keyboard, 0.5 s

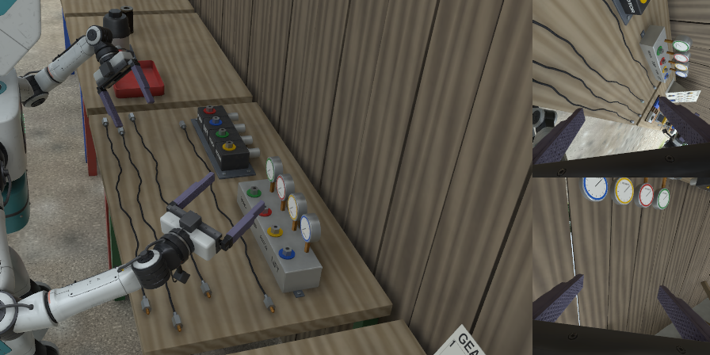R 2 828 1180, 58 -21 79, -81 -7 58, 128. L -308 940 1718, 49 60 -63, 70 -71 -13, 128. Base. Camera 1144, 5 55 83, 100 -9 0

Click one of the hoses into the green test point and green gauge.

R> d68 f29 w7 i11 e12 j12 x11 L> d30 f19 w25 i27 e11 l12 x14
